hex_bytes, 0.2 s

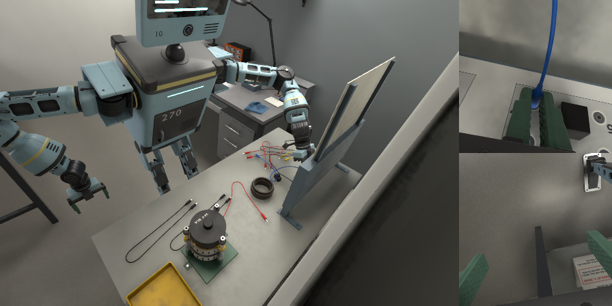R -543 847 561, 1 100 2, 72 -2 69, 110. L 429 690 691, 34 86 -38, 73 2 68, 10. Base. Camera 1563, 6 66 75, 100 -9 0

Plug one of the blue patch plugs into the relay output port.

800800800800800800000800800800800800800FFF800800800
